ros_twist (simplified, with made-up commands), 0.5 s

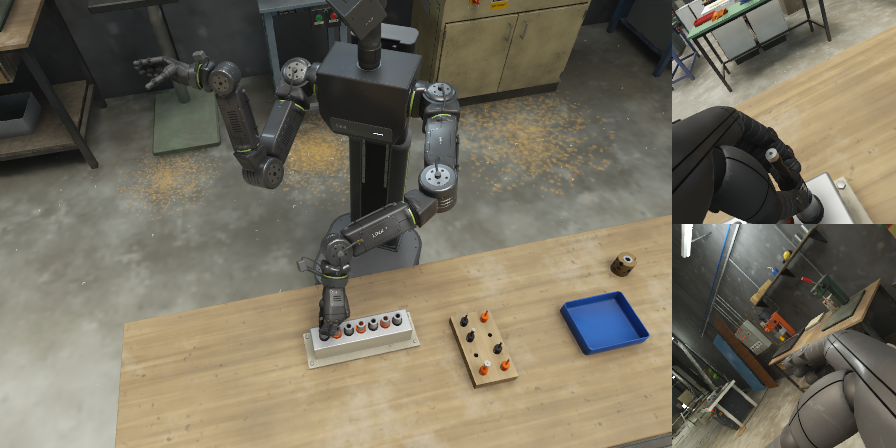R 387 -487 519, 75 -66 1, -66 -75 5, 81, tips 13 -10 103, 18 89 104, 3 90 105, -11 90 102, -24 88 86. L 716 90 137, 19 -24 -95, -83 -56 -2, 12, tips 13 -27 104, 20 -51 105, 5 -52 105, -9 -36 47, -18 -35 43. Base. Camera 1183 329 1209, -57 -23 -79, -33 94 -4

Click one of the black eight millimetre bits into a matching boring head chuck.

right_twist: {linear: {x: 0.001, y: 0.000, z: 0.000}, angular: {x: 0.00, y: 0.00, z: 0.00}}
right_gripper: {position: 0.081}
right_thumb: {thumb_x: 0.000, thumb_y: 0.000, thumb_z: 0.000}
right_index: {index_x: 0.000, index_y: 0.000, index_z: 0.000}
right_middle: {middle_x: 0.000, middle_y: 0.000, middle_z: 0.000}
right_ring: {ring_x: 0.000, ring_y: 0.000, ring_z: 0.000}
right_little: {little_x: 0.000, little_y: 0.000, little_z: 0.000}
left_twist: {linear: {x: 0.001, y: 0.000, z: -0.001}, angular: {x: 0.00, y: 0.00, z: 0.00}}
left_gripper: {position: 0.000}
left_thumb: {thumb_x: 0.000, thumb_y: 0.000, thumb_z: 0.000}
left_index: {index_x: 0.000, index_y: 0.000, index_z: 0.000}
left_middle: {middle_x: 0.000, middle_y: 0.000, middle_z: 0.000}
left_ring: {ring_x: 0.000, ring_y: 0.000, ring_z: 0.000}
left_little: {little_x: 0.000, little_y: 0.000, little_z: 0.000}
cmd_vel: {linear: {x: 0.000, y: 0.000}, angular: {z: 0.000}}
